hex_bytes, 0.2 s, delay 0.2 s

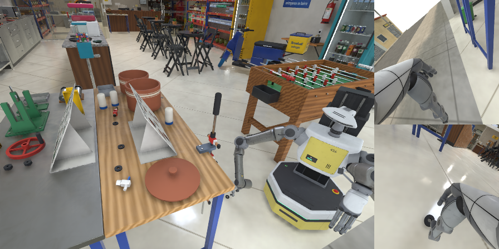R 422 1421 1082, -14 98 -10, -58 0 82, 28, tips 15 20 122, 16 82 124, 7 47 80, -11 44 71. L 687 767 471, 0 100 0, 70 0 72, 104, tips 9 10 133, 25 -112 135, 7 -113 135, -11 -113 131. Base. Camera 1481, 2 54 84, 100 -4 0

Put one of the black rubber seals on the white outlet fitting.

7E47FE848800800800BA5800800800800800800800800800800800800800800800800800800000800800800800800800800800800800800800800800800
